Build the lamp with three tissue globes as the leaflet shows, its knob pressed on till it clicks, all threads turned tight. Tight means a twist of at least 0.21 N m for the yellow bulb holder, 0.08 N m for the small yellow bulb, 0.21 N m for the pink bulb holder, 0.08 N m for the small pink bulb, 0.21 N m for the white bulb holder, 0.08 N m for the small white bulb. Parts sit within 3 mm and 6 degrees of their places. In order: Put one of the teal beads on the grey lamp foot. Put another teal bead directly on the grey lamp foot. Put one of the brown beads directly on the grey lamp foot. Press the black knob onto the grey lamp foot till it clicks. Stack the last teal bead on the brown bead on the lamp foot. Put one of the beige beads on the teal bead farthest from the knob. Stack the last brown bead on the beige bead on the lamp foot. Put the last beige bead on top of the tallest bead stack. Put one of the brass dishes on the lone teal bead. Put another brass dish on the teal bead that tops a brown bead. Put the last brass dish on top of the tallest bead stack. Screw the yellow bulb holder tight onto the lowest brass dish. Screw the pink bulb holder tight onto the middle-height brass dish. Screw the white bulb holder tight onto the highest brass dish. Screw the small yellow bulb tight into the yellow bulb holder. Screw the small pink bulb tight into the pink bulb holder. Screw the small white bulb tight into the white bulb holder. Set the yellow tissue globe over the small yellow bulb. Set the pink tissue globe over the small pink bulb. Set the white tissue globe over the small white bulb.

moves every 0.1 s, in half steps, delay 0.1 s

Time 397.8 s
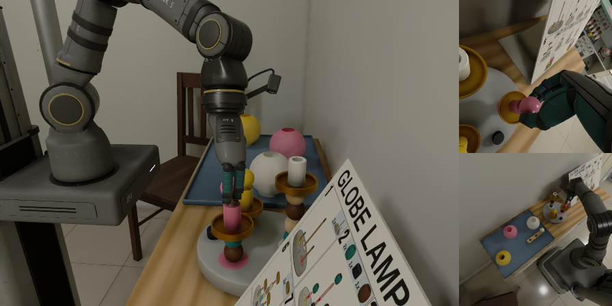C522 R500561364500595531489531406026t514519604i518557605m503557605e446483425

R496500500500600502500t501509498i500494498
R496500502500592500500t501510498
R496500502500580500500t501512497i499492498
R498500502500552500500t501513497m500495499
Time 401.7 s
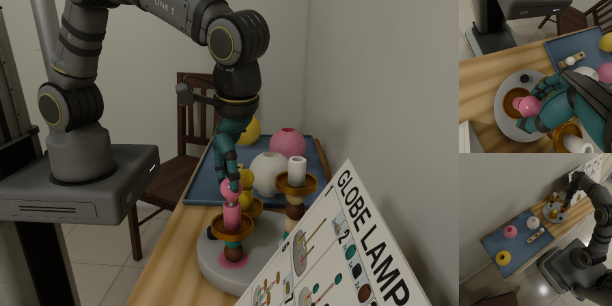C522 R499561365514590458471544585044t513511604i518568606m503568606e443484407

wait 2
R500500500500500500500
hold
Rt499504501i500497500m500497500
Rt499506501i500495500m500494500
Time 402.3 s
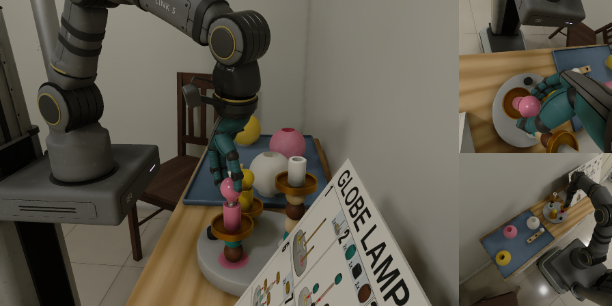C522 R499561365519590461461544581043t513512604i518567606m503567606e443484407

R502500500t500505500i500495500
Rt500505500i500494500m500494500
Rt500506500i500494500m500494500
Rt500505500i500494500m500494500
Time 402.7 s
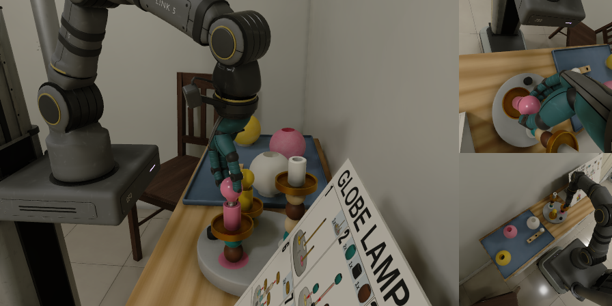C522 R499561365519590461461544581031t513517605i518561606m503560606e443484407

Rt500500499i500493500m500494500
Rt500503499i500497499m500499499
Rt500509498i500495498m500498499
Rt501515497i499493497m500497498
R502498498500504500500t501517496i499490497m501495498
R502498500500524500500
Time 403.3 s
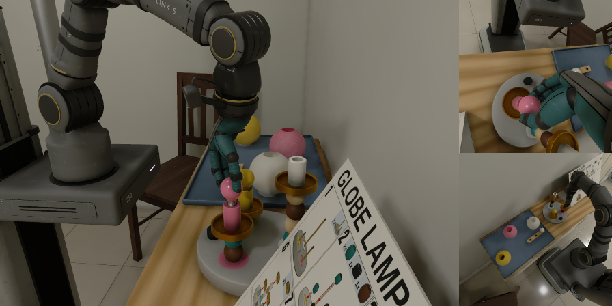C522 R499561365519590461461544581026t513519604i518558605m503557605e443484407

R504498500500552500500
R506498501500584500500
R508498501500610500500
R510500499500624500500
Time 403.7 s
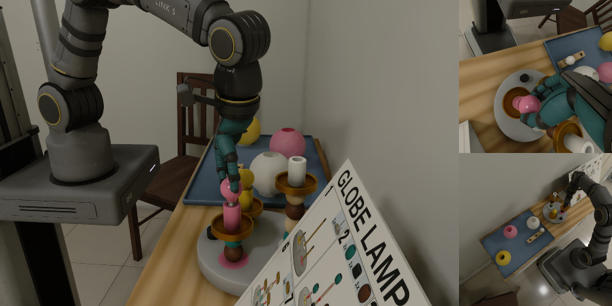C522 R500561365508590457484544588025t512520604i518558605m504557605e443484407

R508498497500628500500
R509498495500630498500
R507498495500630498500e498496518
R507498493500630498500
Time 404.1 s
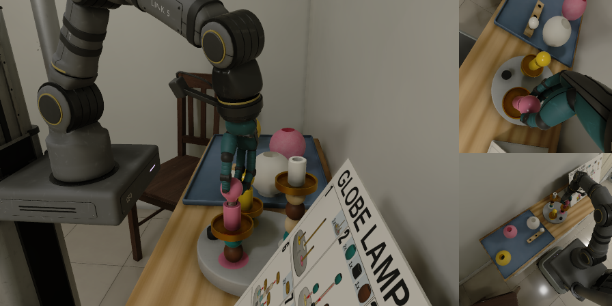C522 R500561365472590466558544568025t512520604i518558605m504557605e443484409

R505498492500630500500
R503498490500630500500
R501498490500630498500
R499498492500630498500t503515497
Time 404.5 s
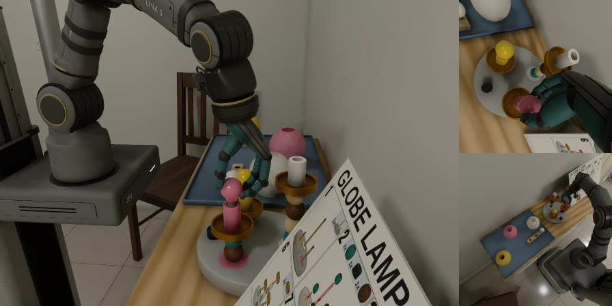C522 R500561365457590493589544514025t512520604i518558605m504557605e443483412

R499498492500630498500
R497498492500630500500
R495498493500630500500
R494500495500630500500
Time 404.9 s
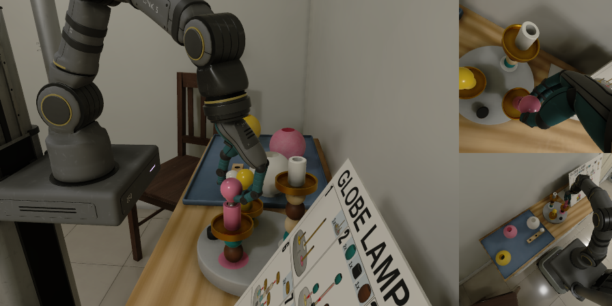C522 R500561364465590526572544446025t513520605i518558605m504557605e442482415

R492500495500630500500
R492498497500630500500e519506530
R492498499500630500500
R492500501498630500500
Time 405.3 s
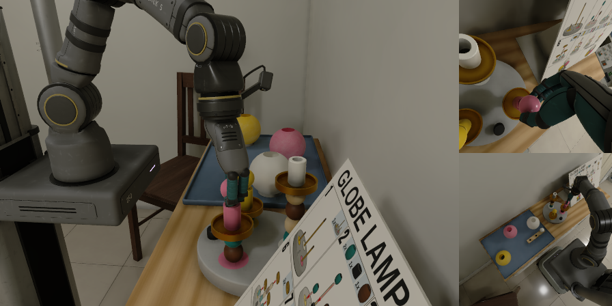C522 R499561364499590544502544410025t513520605i518558605m504557605e445483421

R494500503498630502500
R494498503500630502500
R495498506500630500500
R495500506500630500500
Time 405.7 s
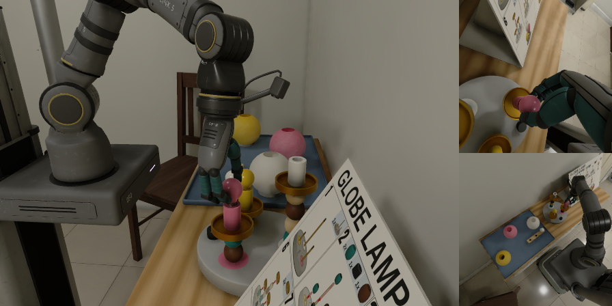C522 R499561364531590531436544436025t513520605i518558605m504557605e450486425

R497500508500628500500
R499498508500618500500
R499498506500602500500
R500498504502566500500
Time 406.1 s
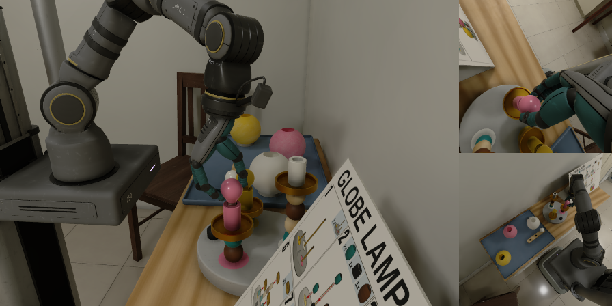C522 R499561365544590500410544498025t513520605i518559605m504557605e455490428

R500498502502532500500
R500498500
R500498500500502500500
hold
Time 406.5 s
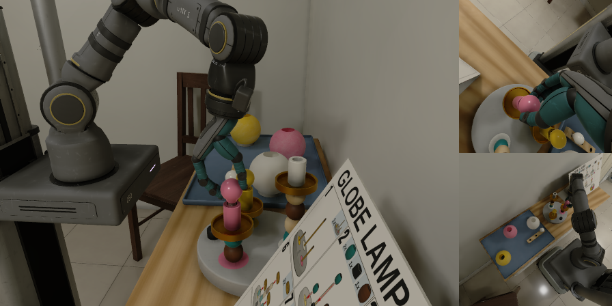C522 R499561365543590491412544517025t513520605i518559605m504557605e456490428

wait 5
Rt500514496m500495498
hold
hold
Rt500507498i500494499m500497499
R498496500t501500500i500500501m501500500
Rt500499500i500501500m500501500
R498498500500496500500t500499500i500501499m500502500
R500498498500476500500t500498500i500502499m500502500
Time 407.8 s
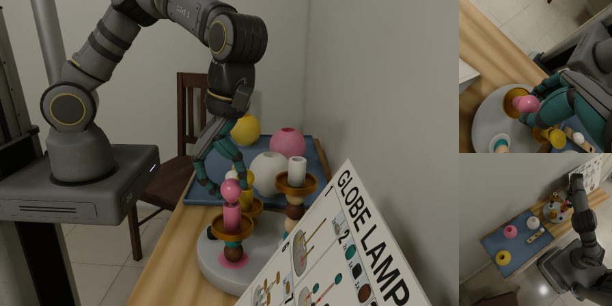C522 R499561365543590491412544517029t513518605i518560606m504559605e456490428

R500500496500448500500t500498500i500503500m500503500
R503500492500416500500t500492500i500508500m500508500
R503500490500390502500t500493500i500506500e479484494
R505500492500376502500e473480491
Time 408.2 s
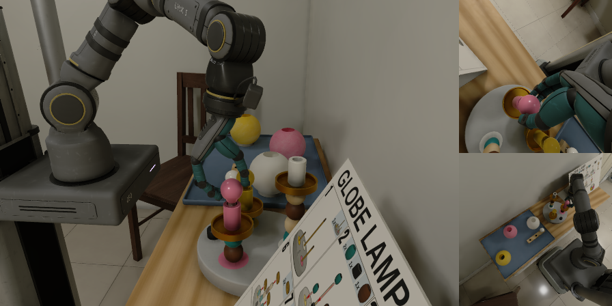C522 R499561365544590503410544493035t513515605i518564605m504563605e454489427

R505498492500372500500t500499500e469478487
R507498495500370500500
R509500495500370500500
R510500497498370500500
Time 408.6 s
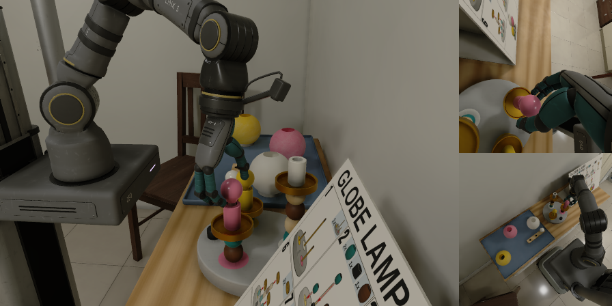C522 R500561365529590533441544432044t513511605i518568605m504567605e449485425

R510500499500370500500
R510498499500370500500
R508498501500370500500
R508498503500370500500
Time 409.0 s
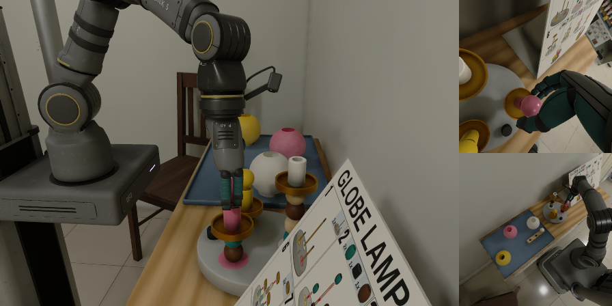C522 R500561365491590543517544412044t513511605i518568605m504567605e444482419

R506498505500370500500
R505500507500370500500
R503500506500370500500
R503500508500370500500
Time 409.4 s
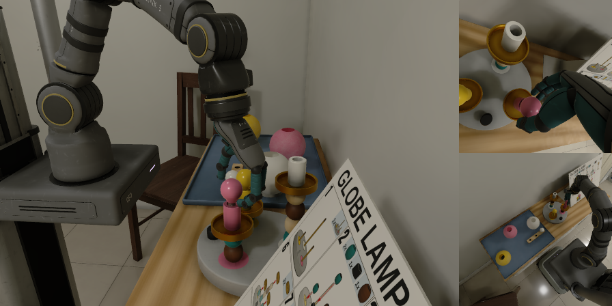C522 R500561365465590527570544444044t513511605i518568605m504567605e442482415

R501500508500370500500
R499500508502370500500
R497500508502370500500
R495500506502370500500
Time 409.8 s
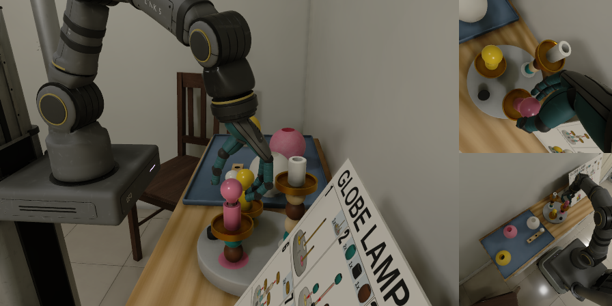C522 R500561366457590489587544521044t513511605i518568605m504567605e442483410

R493500505500370500500
R492500503500370500500
R492500503500370500500e507506495
R492500501500370500500
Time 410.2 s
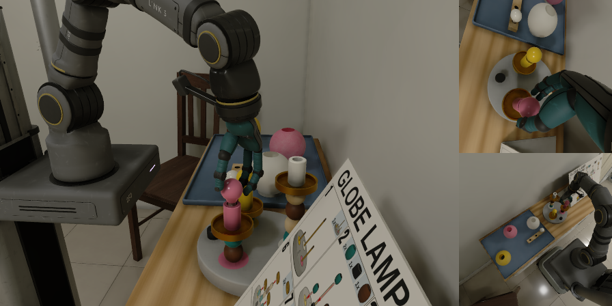C522 R500561366478590462546544578044t513511605i518568605m504567605e443484408

R494500499500372500500
R494500497500382502500
R494500495500398502500
R496500498500434500500
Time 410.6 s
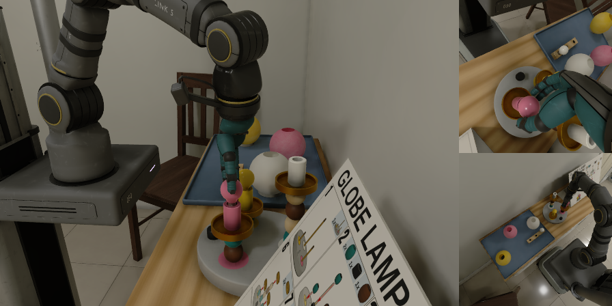C522 R499561365507590457486544589044t513511605i518568605m504567605e443484408

R498498500500468500500
hold
hold
hold
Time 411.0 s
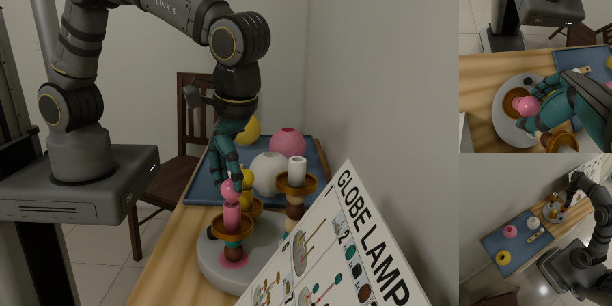C522 R499561365519590461461544581044t513511605i518568605m504567605e443484407

hold
hold
R502502498
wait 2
R500500500
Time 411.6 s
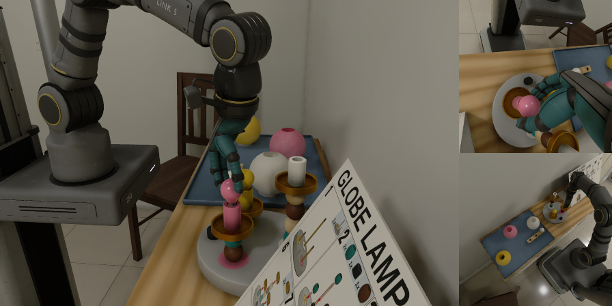C522 R499561365519590461461544581044t513511605i518568605m504567605e443484407

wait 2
Rt499506500i500495500m500495500
hold
Rt500505500i500495500m500495500
Rt500505500i500495500m500495500
Rt500505500i500495500m500495500
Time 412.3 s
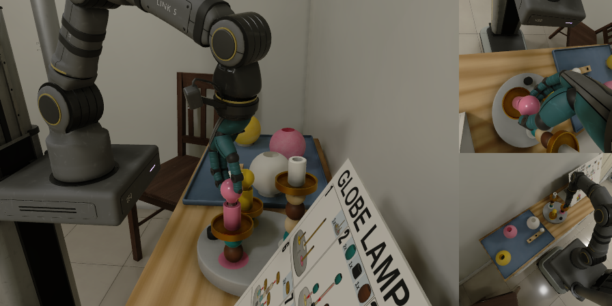C522 R499561365519590461461544581034t513516605i518563605m504563605e443484407

Rt500505500i500495500m500495500
Rt500500499i500495500m500495500
Rt500502500i500499500m500499500
Rt501508498i499497499m500499499
R500500498500504500500t501514497i499494498m500497498
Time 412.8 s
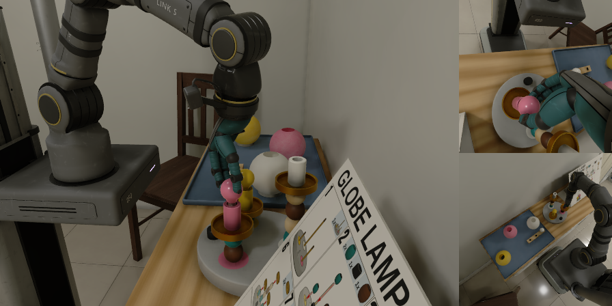C522 R499561365519590461461544581028t513518605i518559606m504558606e443484407

R502500500500524500500t501517496i499491498m500496498
R504500500500552500500t501515497
R506500501500584500500i500491498m500496499
R508500501500610500500
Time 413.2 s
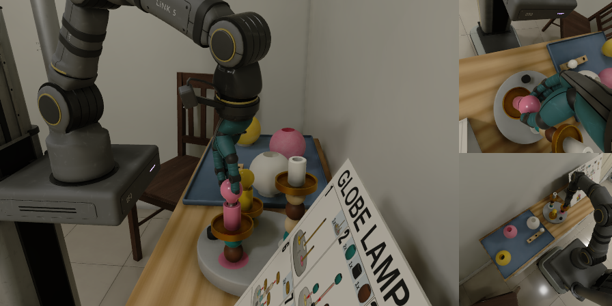C522 R499561365508590457484544588025t512520605i518559605m503558605e444484407

R508500499500624500500m500495499
R508500499500628498500
R508500497500630498500
R507500495500630498500
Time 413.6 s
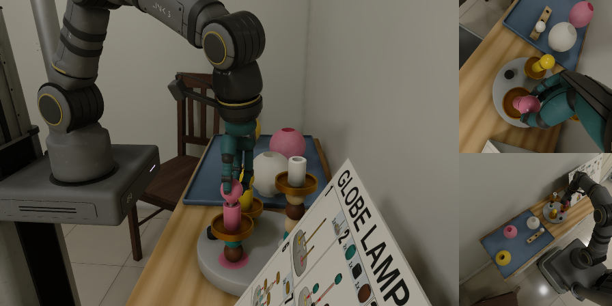C522 R500561365475590463551544574025t512520605i518558605m503557605e443484408

R505500492502630500500
R505500492500630500500
R503500490500630500500
R501500490500630498500e497494526
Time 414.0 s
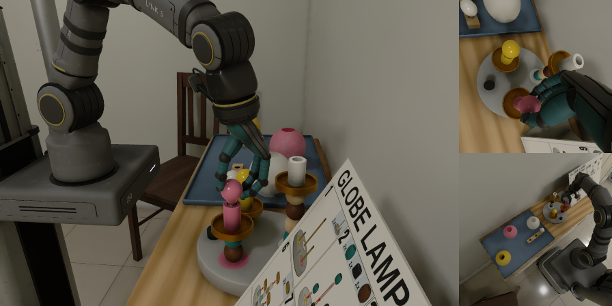C522 R500561365457590489587544523025t512520605i518558605m503557605e443483410

R499500492500630498500
R497500492500630500500
R495500491500630500500t503514496
R495500493500630500500
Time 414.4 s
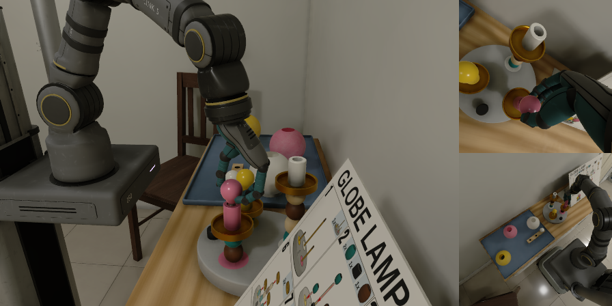C522 R500562364465590526572544446025t512520605i518559605m503557605e443482415

R492500495498630500500
R492500497500630500500
R492500497500630500500
R492500499500630500500
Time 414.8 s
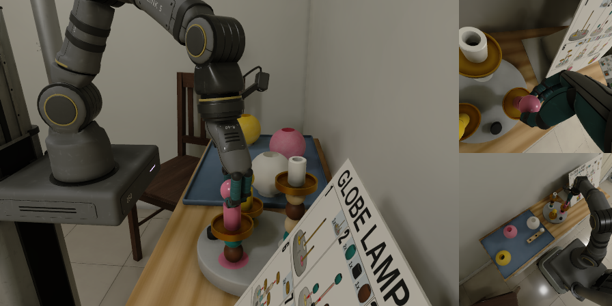C522 R500562364491590543520544412025t513521604i518559605m503558605e443482418

R492500501500630500500e529514531
R492500503500632500500e533516532
R493500505500630502500
R493500505500630502500
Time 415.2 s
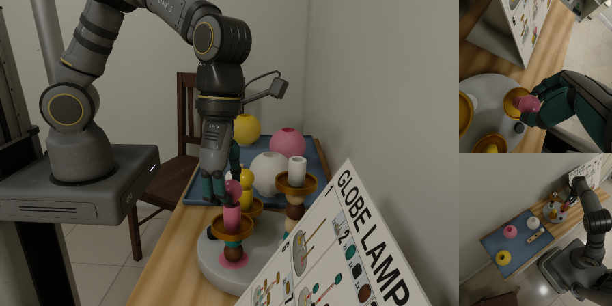C522 R499562364528590534443544430025t513520604i518559605m503557605e449485425

R495500506500630500500
R497500508500628500500
R499500508500620500500
R499500506500602500500
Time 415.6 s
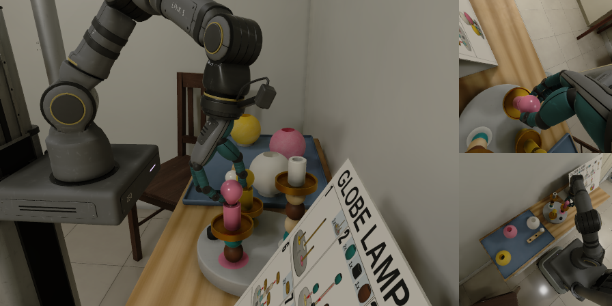C522 R499562365544590504410544491025t513520604i518559605m503557605e455489428

R500500504500566500500
R500500502502532500500
hold
hold
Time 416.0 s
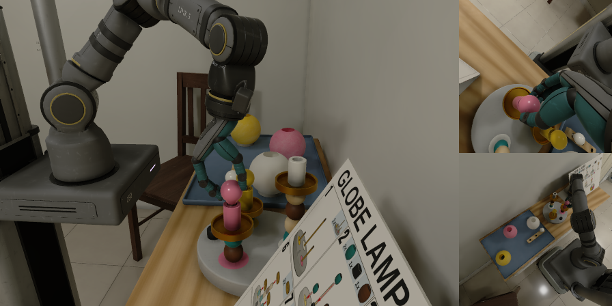C522 R499562365543590491412544518025t513520604i518559605m503557605e457491428

Rt500514496
Rt500511498i499493499m501497499
Rt500504500i500498500m500499500
Rt500499500i500501500m500501500
Rt500499500i500501500
R500500498500496500500t500499500i500502500m500502500
R500498496500474500500t500498500i500503500m500503500
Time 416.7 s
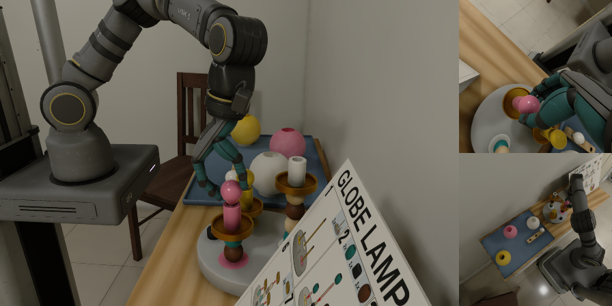C522 R499562365543590492412544518029t513518605i518560606m503558606e457491428

R501498494500446500500t500495500i500506500m500507500
R503500494500412500500t500493500i500507500m500508500
R503500492498386500500t500495500
R505500492498372500500
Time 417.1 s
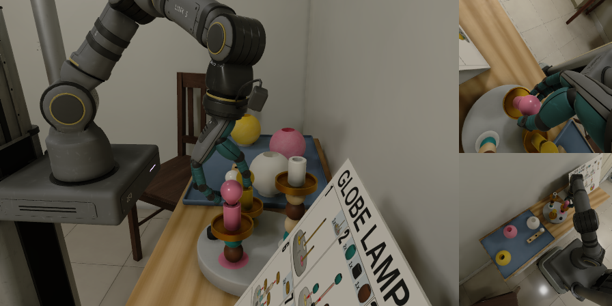C522 R499562365543590508411544485041t513512605i518566606m503566606e455489427

R505498490500366500500
R507498493500366500500i499500500
R509498495500364500500
R510500499500364500500
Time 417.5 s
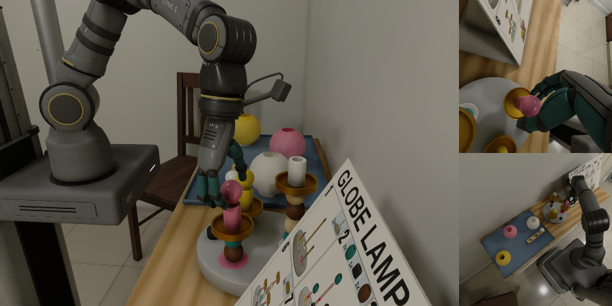C522 R500562364520590539460544420044t513511605i518568606m503567606e448484423

R510500501500364500500
R510500501498366500500
R508498503500366500500
R508498505500366500500
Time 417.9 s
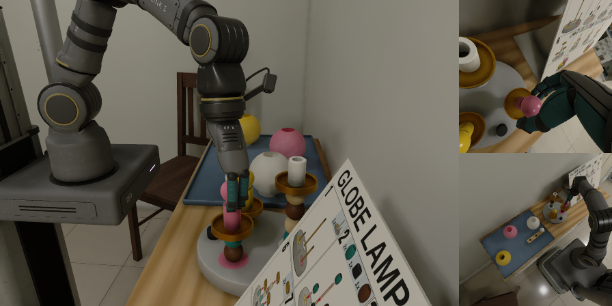C522 R500562365484590540533543416044t513511605i517568606m503567606e443482418

R508500505500364500500
R505500507500364500500
R503500506500364500500
R501498508500364500500
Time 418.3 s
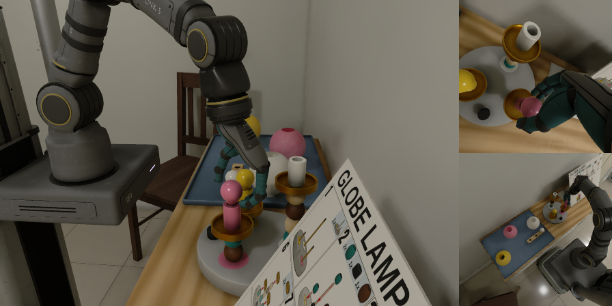C522 R500562365459590515584544468044t513511605i517568606m503567606e442482414

R499500508500364500500
R497500508502364500500
R495500508502366500500e510508485
R493500505500366500500e509508489
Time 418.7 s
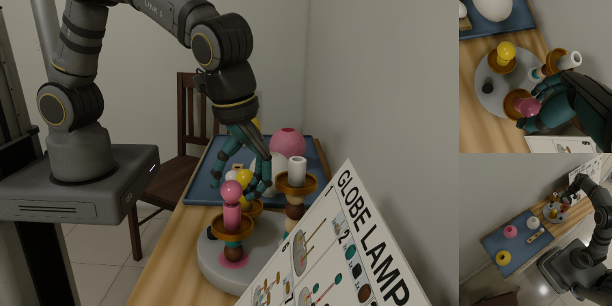C522 R500562366461590480580544541044t513511605i517568606m503567606e443483410

R493500505500364500500
R494500503500364500500
R492500499500364502500
R492500499500366502500
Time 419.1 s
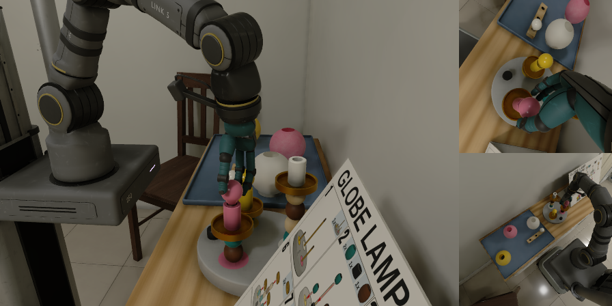C522 R500562366485590459531544584044t513511605i517568606m503567606e443484409

R490500497500368502500
R492500497500376500500
R494500495500392500500
R496500496500430500500
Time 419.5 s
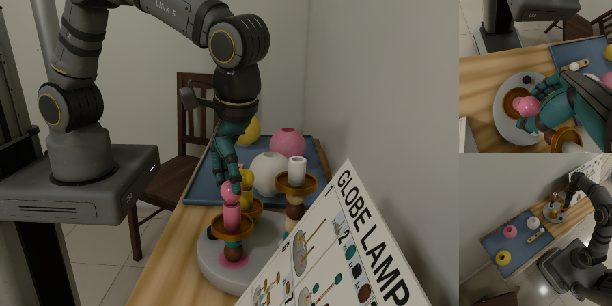C522 R499562365522590462455544578044t513511605i517568606m503567606e443484407

hold
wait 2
R502498500500500500500
Rt500503500i500497500m500497500
R502500500t500505500i500495500m500494500
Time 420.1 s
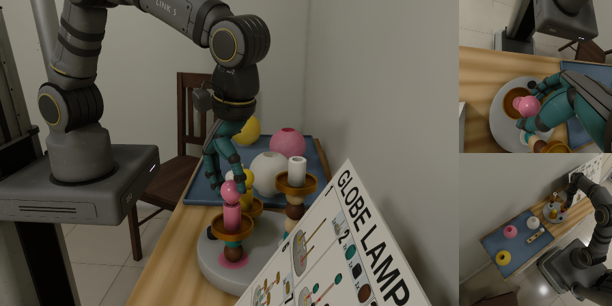C522 R499562365527590466444544571044t513511605i517568606m503567606e443484407

Rt500505500i500495500
Rt500505500i500494500m500494500
Rt500505500i500494500m500494500
Rt500505500i500494500m500494500
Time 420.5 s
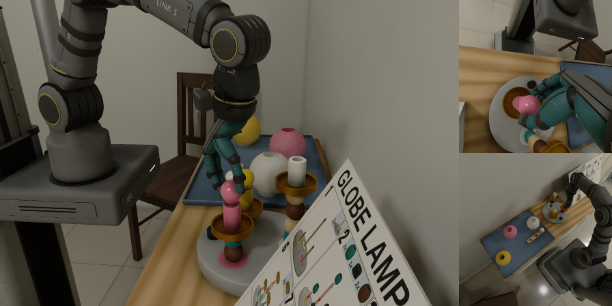C522 R499562365527590466444544571031t513517605i517561606m503560606e443484407

Rt500505500m500494500
Rt500502499i500497499m500499499
Rt500508498i500494498m500498498
Rt501514497i500490498m500496498
R502500500500504500500t501516496i500488497m501494498
R502498500500526500500
R504500500500552500500t501516496
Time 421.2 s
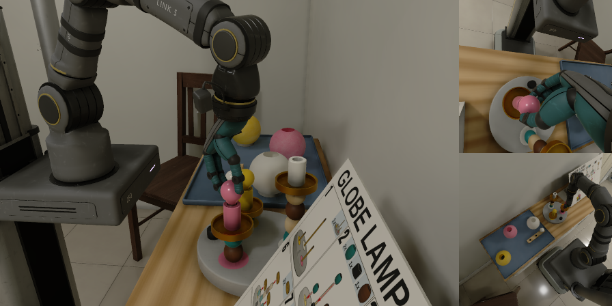C522 R499562365527590465445544571025t513519605i518558606m503556605e443484407

R506500503500586500500
R508500501500612500500m500494498
R510498501502628500500
R508498499500632500500
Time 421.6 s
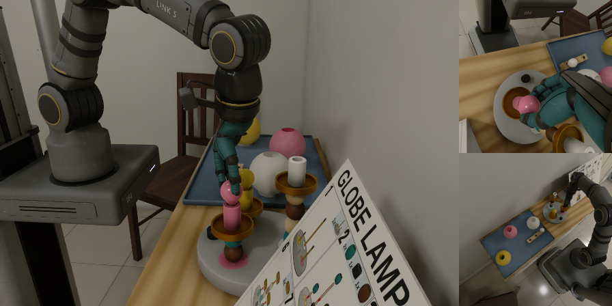C522 R500562365509590457482544588025t512519605i518558606m504556605e444484407

R508500497500634498500
R509500495500634498500t503516496
R507498495500634498500
R505498492500634500500e498494520
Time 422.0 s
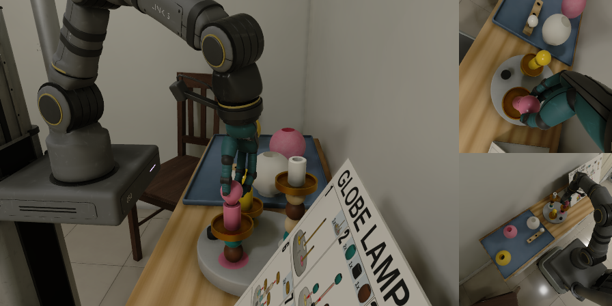C522 R500562365471590467560544567025t512519605i518558606m504556605e443484409

R503498492500634500500e498494522
R501498492500634498500e497494524
R501498492500632498500
R499498492500632498500
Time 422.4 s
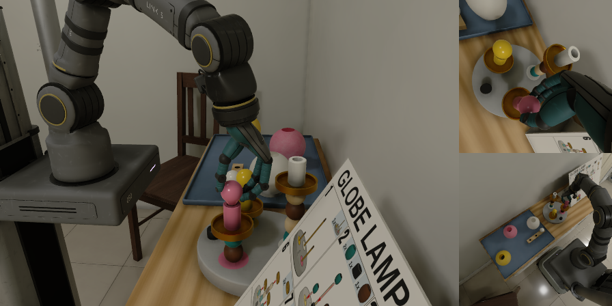C522 R500562365456590499590544501025t512520605i518558606m504556605e443483412

R497500494500632500500
R495498493500634500500t504516496
R494498495500634500500
R492498497500634500500
